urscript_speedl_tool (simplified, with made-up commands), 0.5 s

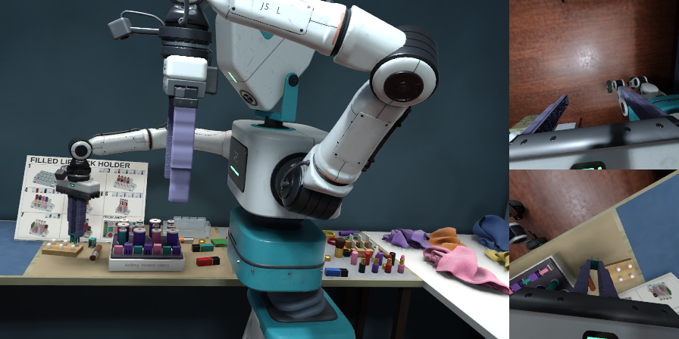R -497 510 1440, -2 100 1, -91 -3 41, 17. L -95 148 665, 0 100 0, -21 0 98, 128. Base. Camera 1390, 2 18 98, 100 -9 0

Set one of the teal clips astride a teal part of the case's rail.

right: speedl(in_tool([-0.114, -0.201, -0.124, 0.01, 0.02, 0.76]), a=5)
right: rq_move(255)
left: speedl(in_tool([0.000, 0.000, 0.000, 0.00, 0.00, 0.00]), a=5)
left: rq_move(0)
set_base([0.000, 0.000, 0.000])
